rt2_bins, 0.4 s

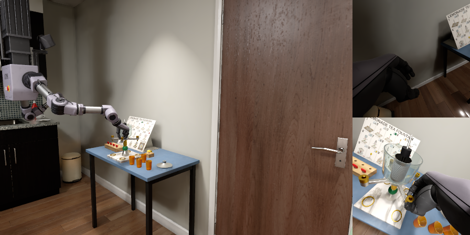R 467 -636 184, 4 21 -98, 100 -3 3, 14, tips 16 33 124, 22 62 125, 5 61 125, -12 43 56, -28 40 50. L 500 302 278, 1 -23 -97, -100 4 -3, 33, tips 15 -23 124, 23 -71 125, 5 -71 125, -11 -40 66, -27 -38 59. Base. Camera -449 -2038 557, 73 68 -13, 68 -73 1

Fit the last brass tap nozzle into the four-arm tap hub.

0 128 128 121 128 128 128 255 128 128 128 128 128 128 128 128 128 128 128 128 128 128 128 128 128 128 128 128 128 168 128 128 128 128 128 128 128 128 128 128 128 128 128 128 128 128 128 128
